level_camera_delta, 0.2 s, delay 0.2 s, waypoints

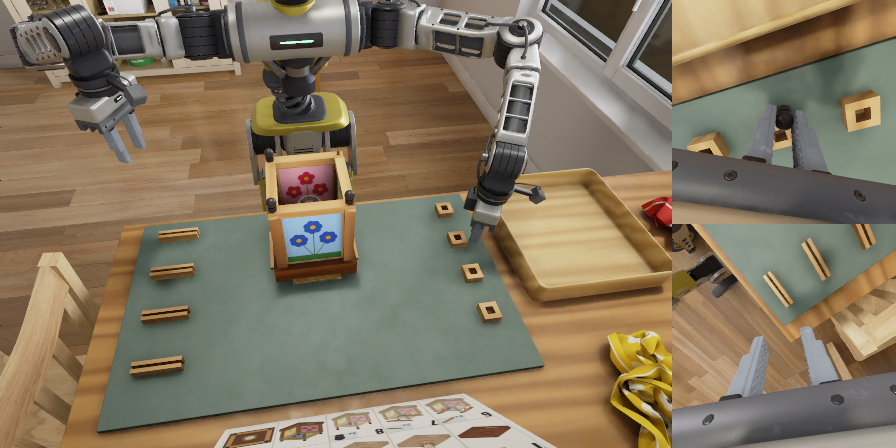R -378 449 577, 0 100 -1, -27 -1 -96, 34. L 314 676 562, 0 100 0, -37 0 -93, 17. Base. Camera 732, 0 75 66, 100 0 0

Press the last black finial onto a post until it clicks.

R499500500500500498500 L463461510500499500483 B500500500
